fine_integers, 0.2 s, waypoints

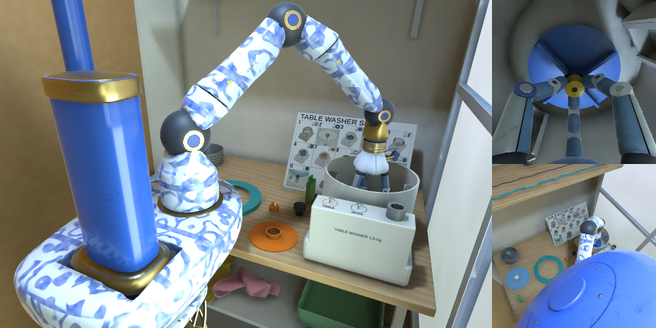R 376 -383 118, 1 -1 -100, -93 -37 -1, 22, tips 0 -19 146, 18 10 146, -15 8 146. Base. Camera -499 -418 569, 83 40 -39, 43 -90 0
37601,-38259,11824,-25957,17642,-217,2204,0,-1921,14585,1793,973,14616,-1526,845,14628,0,0,0

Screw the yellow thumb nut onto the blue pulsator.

37701,-38223,11700,-21218,23130,-155,740,0,-798,14077,114,114,13753,-229,-66,13915,2,17,3
